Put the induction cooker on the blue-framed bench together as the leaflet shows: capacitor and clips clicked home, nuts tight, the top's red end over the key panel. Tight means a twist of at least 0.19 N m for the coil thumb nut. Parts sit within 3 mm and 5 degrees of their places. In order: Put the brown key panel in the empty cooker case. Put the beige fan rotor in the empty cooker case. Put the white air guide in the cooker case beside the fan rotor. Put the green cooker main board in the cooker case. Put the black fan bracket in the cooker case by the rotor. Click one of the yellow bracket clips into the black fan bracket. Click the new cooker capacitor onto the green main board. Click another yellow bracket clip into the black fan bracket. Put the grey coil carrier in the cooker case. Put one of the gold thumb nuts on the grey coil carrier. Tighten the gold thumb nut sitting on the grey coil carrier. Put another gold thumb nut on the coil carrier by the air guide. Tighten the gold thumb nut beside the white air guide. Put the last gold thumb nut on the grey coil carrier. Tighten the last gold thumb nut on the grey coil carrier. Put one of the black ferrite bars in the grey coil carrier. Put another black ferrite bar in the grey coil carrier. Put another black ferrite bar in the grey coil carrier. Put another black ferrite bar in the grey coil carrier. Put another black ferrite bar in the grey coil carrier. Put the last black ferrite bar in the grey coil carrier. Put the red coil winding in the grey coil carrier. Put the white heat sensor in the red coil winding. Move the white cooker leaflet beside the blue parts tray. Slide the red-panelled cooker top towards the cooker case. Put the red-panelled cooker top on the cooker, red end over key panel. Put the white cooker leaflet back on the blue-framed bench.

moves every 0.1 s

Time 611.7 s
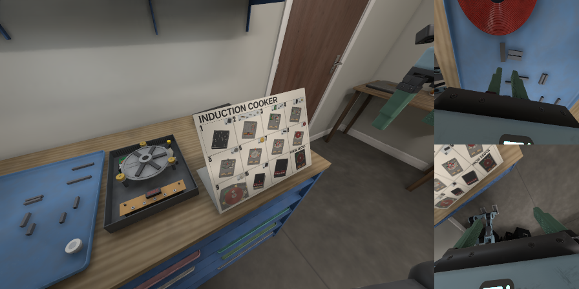C541 R595540309500600501599500512110e627492239 L358591272500600501462499592021e356542195

L478503478499483500500e503499479
L483508482499486500500e503501484
L489517489e502500490
L495519495e501500495
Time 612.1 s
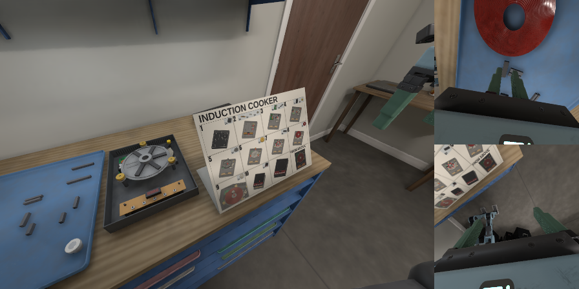C541 R595539309500600501599500512110e627492239 L350595265501600500445500583021e357542188

L498511498500500501500
hold
L501500500500500500500
hold
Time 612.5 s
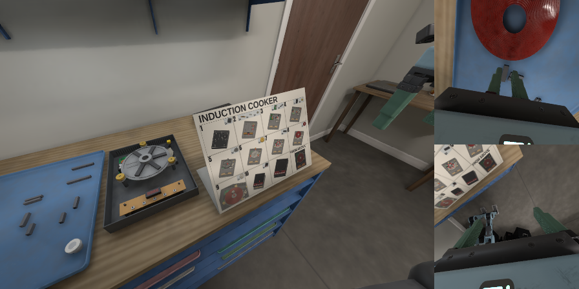C541 R595539309500600501599500512110e626492239 L350597264500600500445500583021e357542187

L500506501
L500519501
L500526501500501500500
L500523500
